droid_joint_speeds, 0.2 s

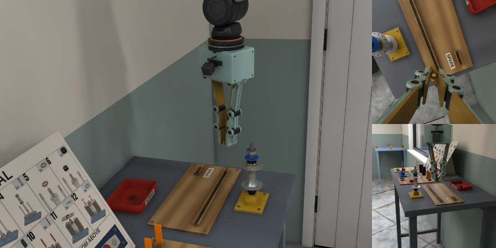R joints 14 44 92 0 43 -75, 853 -203 128, 1 0 -100, 87 -49 1, 16. Torso joints 164. Camera 548 861 612, 34 -86 -37, -94 -35 -6

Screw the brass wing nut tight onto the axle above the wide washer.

[-0.08, -0.29, 0.17, 0.02, 0.14, -0.63, 0.95, 0.000]
